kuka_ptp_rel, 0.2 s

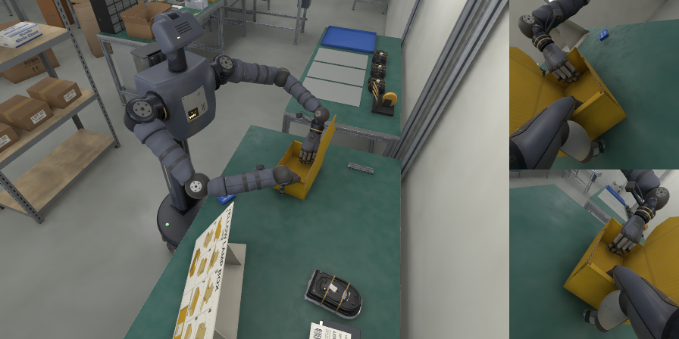R joints 56 6 -56 65 76 -76 -56, 551 63 819, 1 -1 -100, -15 99 -1, 30, tips 15 23 124, 21 69 125, 4 68 125, -12 69 121, -28 71 109. L joints 56 59 -66 84 107 -66 -69, 519 294 817, 1 2 -100, -14 99 2, 33, tips 15 -22 124, 20 -72 125, 4 -68 125, -12 -69 121, -28 -71 109. Torso joints 659. Base. Camera 910 -684 1797, -40 56 -72, 80 59 2

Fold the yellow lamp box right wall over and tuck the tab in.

R: PTP_REL {A1 0.26, A2 0.14, A3 0.12, A4 0.63, A5 0.02, A6 -0.38, A7 0.58}
R: GRIP(30.6)
L: PTP_REL {A1 0.22, A2 0.32, A3 0.16, A4 0.68, A5 -0.03, A6 -0.19, A7 0.55}
L: GRIP(36.7)
L: SET_index({index_x 0.5, index_y -2.5, index_z 0.8})
L: SET_middle({middle_x 0.0, middle_y -0.8, middle_z 1.0})
L: SET_ring({ring_x 0.3, ring_y -1.5, ring_z -0.1})
L: SET_little({little_x -0.1, little_y -1.0, little_z 0.6})
SET_base({forward 0.1, left 0.0, turn_left -0.05})
